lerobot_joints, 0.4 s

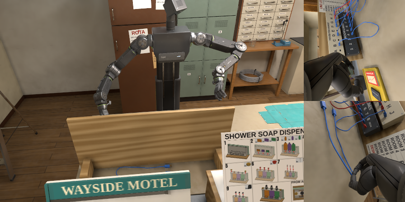R joints 6 50 -4 73 74 -45 -64, 506 -495 56, 21 -25 -94, 80 60 2, 0, tips 14 34 92, 16 44 92, 5 38 52, -8 35 47, -18 35 43. L joints 19 76 -49 130 4 -47 14, 471 301 187, 56 47 -68, -64 77 0, 15, tips 14 -20 91, 14 -59 92, 5 -36 63, -8 -34 55, -18 -33 50. Torso joints 817. Base. Camera 1718 -228 1019, -84 3 -54, 6 100 -4
{"right_j1.pos": 5.8, "right_j2.pos": 50.2, "right_j3.pos": -3.9, "right_j4.pos": 73.5, "right_j5.pos": 73.8, "right_j6.pos": -44.9, "right_j7.pos": -64.0, "right_grip.pos": 0, "right_thumb_x.pos": 14.3, "right_thumb_y.pos": 33.8, "right_thumb_z.pos": 91.6, "right_index_x.pos": 16.1, "right_index_y.pos": 43.7, "right_index_z.pos": 92.2, "right_middle_x.pos": 5.3, "right_middle_y.pos": 38.0, "right_middle_z.pos": 52.0, "right_ring_x.pos": -8.1, "right_ring_y.pos": 34.8, "right_ring_z.pos": 47.4, "right_little_x.pos": -18.2, "right_little_y.pos": 34.9, "right_little_z.pos": 42.7, "left_j1.pos": 19.2, "left_j2.pos": 76.0, "left_j3.pos": -48.9, "left_j4.pos": 130.2, "left_j5.pos": 4.1, "left_j6.pos": -46.5, "left_j7.pos": 14.2, "left_grip.pos": 19, "left_thumb_x.pos": 14.3, "left_thumb_y.pos": -19.9, "left_thumb_z.pos": 90.7, "left_index_x.pos": 14.4, "left_index_y.pos": -59.0, "left_index_z.pos": 91.9, "left_middle_x.pos": 5.0, "left_middle_y.pos": -36.3, "left_middle_z.pos": 62.6, "left_ring_x.pos": -7.8, "left_ring_y.pos": -33.6, "left_ring_z.pos": 55.1, "left_little_x.pos": -17.8, "left_little_y.pos": -32.7, "left_little_z.pos": 50.1, "t1.pos": 816.7, "forward.pos": 0.0, "left.pos": 0.0, "turn_left.pos": 0.0}

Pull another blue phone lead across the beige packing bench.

{"right_j1.pos": -7.5, "right_j2.pos": 59.1, "right_j3.pos": 9.7, "right_j4.pos": 92.9, "right_j5.pos": 83.1, "right_j6.pos": -51.3, "right_j7.pos": -52.7, "right_grip.pos": 0, "right_thumb_x.pos": 19.1, "right_thumb_y.pos": 56.1, "right_thumb_z.pos": 73.7, "right_index_x.pos": 20.8, "right_index_y.pos": 23.8, "right_index_z.pos": 75.2, "right_middle_x.pos": 5.3, "right_middle_y.pos": 38.0, "right_middle_z.pos": 52.8, "right_ring_x.pos": -9.1, "right_ring_y.pos": 35.8, "right_ring_z.pos": 46.4, "right_little_x.pos": -17.9, "right_little_y.pos": 34.8, "right_little_z.pos": 42.7, "left_j1.pos": 19.3, "left_j2.pos": 76.0, "left_j3.pos": -48.9, "left_j4.pos": 130.2, "left_j5.pos": 4.1, "left_j6.pos": -46.5, "left_j7.pos": 14.1, "left_grip.pos": 19, "left_thumb_x.pos": 14.3, "left_thumb_y.pos": -20.3, "left_thumb_z.pos": 90.7, "left_index_x.pos": 14.5, "left_index_y.pos": -58.5, "left_index_z.pos": 91.8, "left_middle_x.pos": 5.1, "left_middle_y.pos": -36.3, "left_middle_z.pos": 62.0, "left_ring_x.pos": -7.8, "left_ring_y.pos": -33.6, "left_ring_z.pos": 55.1, "left_little_x.pos": -17.6, "left_little_y.pos": -32.8, "left_little_z.pos": 49.9, "t1.pos": 816.8, "forward.pos": 0.3, "left.pos": 0.0, "turn_left.pos": 0.0}
